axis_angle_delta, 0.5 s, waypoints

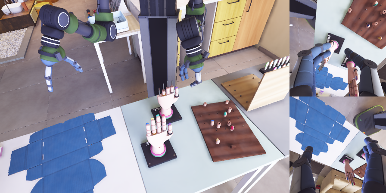R 564 -269 353, 0 0 -100, -94 35 0, 126, tips 0 -75 146, 12 74 147, -12 74 147. L 391 231 249, -10 -11 -99, 70 70 -15, 34, tips 0 26 145, 12 -25 147, -12 -25 146. Base. Camera 1031 237 792, -67 -24 -71, -24 97 -10

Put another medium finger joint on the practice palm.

right position: 0.0 0.0 0.0
left position: -3.6 17.4 -12.0; rotation: 0.14 -0.05 0.99 8.9; gripper: 3.4; thumb: 0.0 -0.1 0.0; index: 0.0 0.0 0.0; middle: 0.0 0.0 0.0
base: 0.0 0.0 0.0
